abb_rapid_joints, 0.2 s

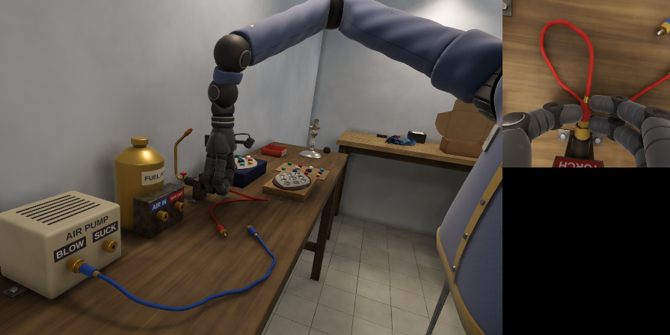R joints 118 31 -126 114 -63 17 74, 678 -151 840, -6 0 -100, -9 100 0, 6, tips 0 -16 158, 15 13 160, -15 13 160. Torso joints 561. Base. Camera 314 532 1136, 37 -89 -28, -91 -41 9
MoveAbsJ [118.0,30.6,-125.7,114.3,-63.0,17.2,73.8], vmax, fine, tool0;
g_MoveTo 5.8;
Set_thumb [0.0,-15.6,157.7];
Set_index [15.2,12.9,159.7];
Set_middle [-15.2,12.7,159.6];
Set_torso [561.1];
Set_base [0.0,0.0,0.0];

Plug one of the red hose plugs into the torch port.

MoveAbsJ [118.5,30.2,-126.5,113.6,-62.2,17.7,74.1], vmax, fine, tool0;
g_MoveTo 0.0;
Set_thumb [0.0,7.5,141.3];
Set_index [15.2,-7.5,147.0];
Set_middle [-15.2,-7.1,147.5];
Set_base [0.1,0.0,0.0];
